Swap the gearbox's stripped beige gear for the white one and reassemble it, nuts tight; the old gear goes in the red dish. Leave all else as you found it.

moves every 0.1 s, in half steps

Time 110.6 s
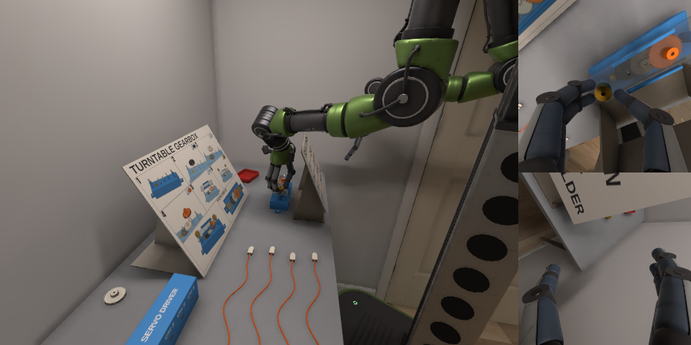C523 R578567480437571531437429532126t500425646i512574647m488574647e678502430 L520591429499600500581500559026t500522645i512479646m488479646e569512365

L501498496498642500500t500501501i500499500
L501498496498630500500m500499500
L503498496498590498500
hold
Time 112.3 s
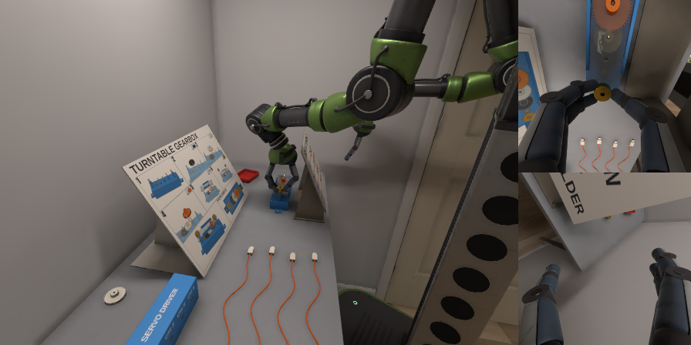C523 R578567480437571531437429532126t500425646i512574647m488574647e678502430 L520591428500600500598500483016t500516645i512482646m488483646e561511373

L500498502500420500500t500490496i500509497m500508497
L500498502500392500500t500492497i500507498m500507498
L500498502500384500500m500506498
L500498500500382500500i500506498
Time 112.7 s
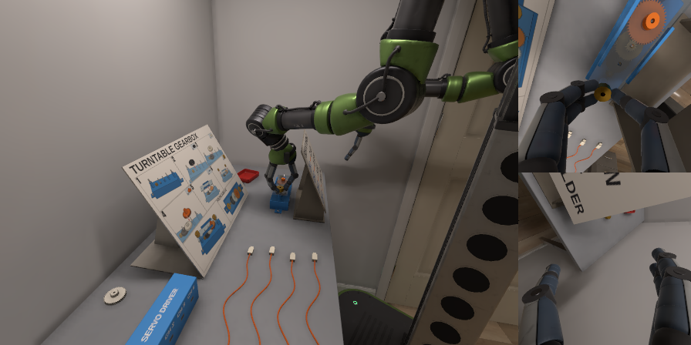C523 R578567480437571531437429532126t500425646i512574647m488574647e678502430 L520591429500600499594500535016t500516645i512483646m488484646e565511369

L498498500502382500500
L498498500502382500500t500490497i500507498m500507498
L498498500502382502500t500489496i500508498m500508498
L498498500500382502500t500487495i500509497m500509497
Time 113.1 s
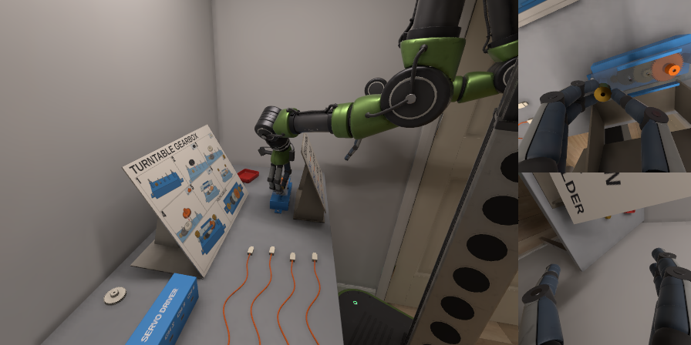C523 R578567480437571531437429532126t500425646i512574647m488574647e678502430 L519591429501600499550500587016t500517645i512483646m488484646e574511361

L498498498500382502500
L498498498502384502500
L498498498502392502500
L498498498502424502500
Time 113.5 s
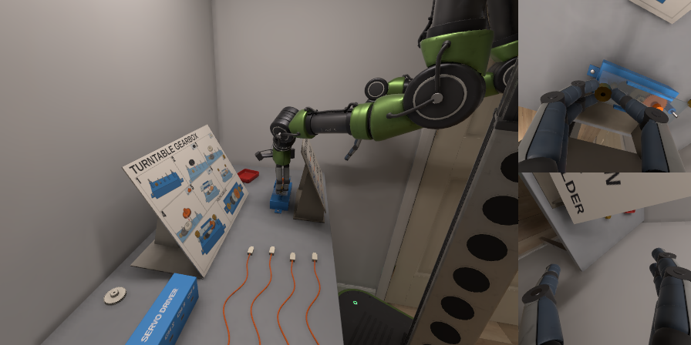C523 R578567480437571531437429532126t500425646i512574647m488574647e678502430 L519591429501600499491501600016t500517645i512484646m488484646e580510354

L498498498502460502500
hold
hold
hold
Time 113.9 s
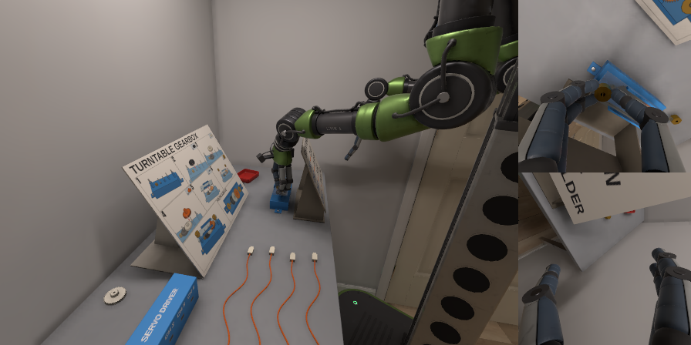C523 R578567480437571531437429532126t500425646i512574647m488574647e678502430 L519591429501600500466500594016t500517645i512484646m488484646e581510353

L500498498500504500500t500490497i500506498m500507498
L500498498500512500500t500497499i500502499m500502499
L501498496498544500500t500501500i500499500m500499500
L503500496498580502500t500502500i500498500m500498500
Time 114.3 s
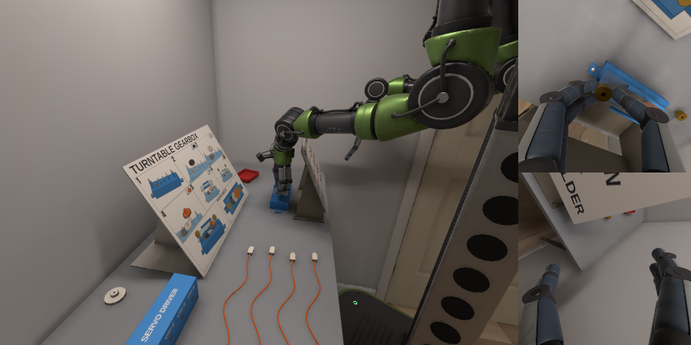C523 R578567480437571531437429531126t500425646i512574647m488574647e678502430 L519591429501600499479501598019t500518645i512482646m488483646e581510353

L502500498500610500500t500503500i500497500m500496500
L504500501502628500500t500503500i500496500m500495500
L502498500502636498500i500497500
L502498500500640498500t500502500
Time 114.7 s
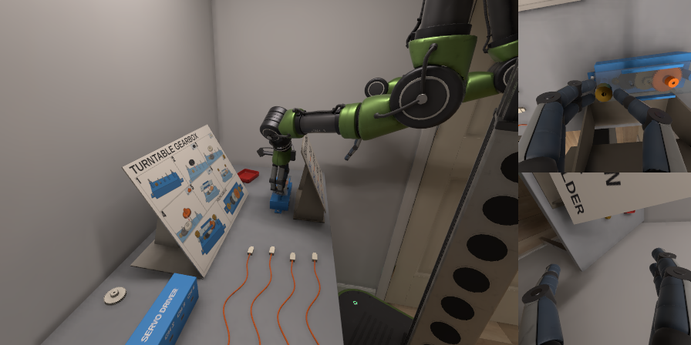C523 R578567480437571531437429531126t500425646i512574647m488574647e678502430 L519591429499600499541501591025t500521646i512479646m488479646e576511360

L502498498498642498500t500502500i500499500
L503498496498642498500i500499500m500499500
L503498496498642498500
L503498496498640498500
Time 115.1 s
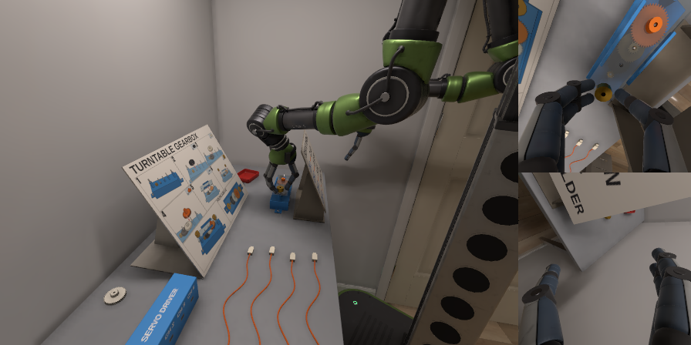C523 R578567480437571531436429532126t500425646i512574647m488574647e678502430 L520591429499600500598501521028t500523646i512478646m488478646e566511368

L503498496498612498500
L503498496498566500500
L501500496498526500500
L500500498
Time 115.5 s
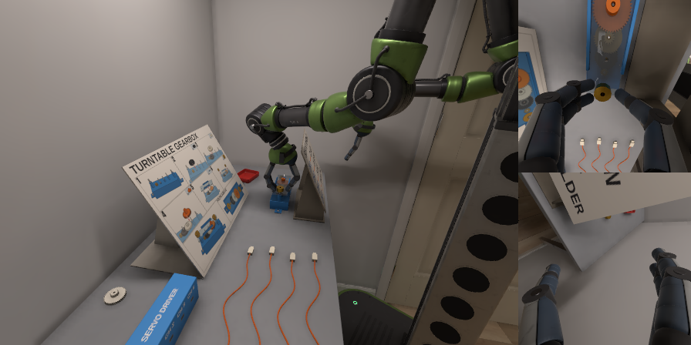C523 R578567480437571531436429532126t500425646i512574647m488574647e678502430 L520591429500600500598500482028t500523646i512478646m488478646e561511373

hold
Lt500499500
Lt500495500i500504500m500504500
hold
Lt500495500i500504500m500504500
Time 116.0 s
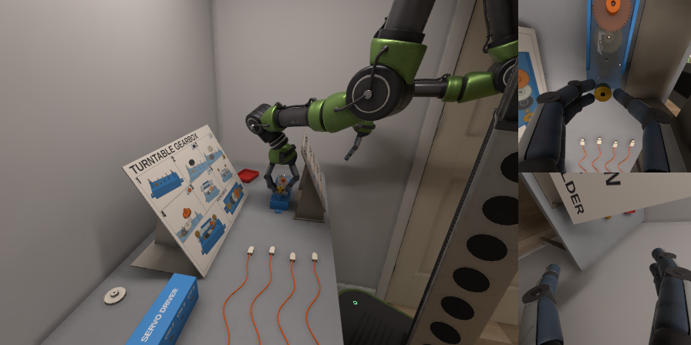C523 R578567480437571531437429532126t500425646i512574647m488574647e678502430 L520591429500600500598500482025t500521646i512479646m488479646e561511373

Lt500495500i500504500m500505500
Lt500495500i500504500
Lt500499500i500504500m500505500
Lt500497498i500502499m500502499
Lt500492496i500505498m500505498
Lt500487494i500509496m500508496
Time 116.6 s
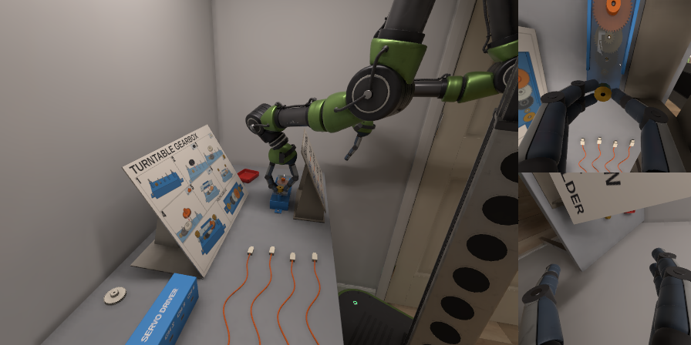C523 R578567480437571531436429532126t500425646i512574647m488574647e678502430 L520591429500600500598500482015t500516645i512483646m488484646e561511373

Lt500487495m500509497
L500498498500476500500
L500496500500440500500
L500498500500404500500
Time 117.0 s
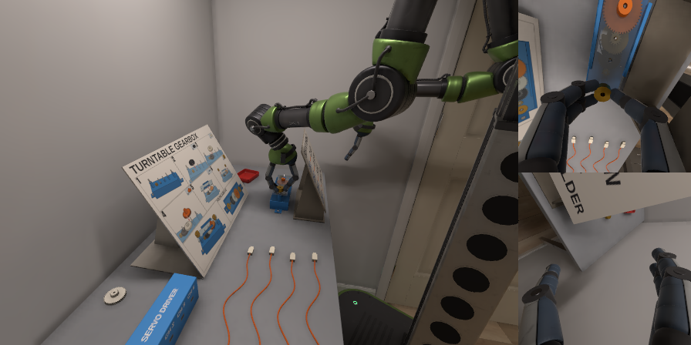C523 R578567480437571531437429532126t500425646i512574647m488574647e678502430 L520591429500600499600500501014t500515645i512484646m488485646e562511372

L500498502500388500500
L500498500500382500500
L500496500502380500500
L498496500502380500500
